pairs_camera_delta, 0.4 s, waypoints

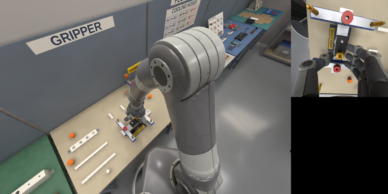R -60 145 810, -4 56 83, -77 -55 34, 36, tips 0 -30 176, 30 28 178, 0 29 178, -30 28 178. Base. Camera 1726, 0 -59 -80

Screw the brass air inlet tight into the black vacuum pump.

position x=+0 y=+0 z=+0 rotation rx=-0.1 ry=-0.4 rz=-0.2 grip=-13 thumb thumb_x=+0 thumb_y=+6 thumb_z=+0 index index_x=+0 index_y=-4 index_z=+0 middle middle_x=+0 middle_y=-4 middle_z=+0 ring ring_x=+0 ring_y=-4 ring_z=+0
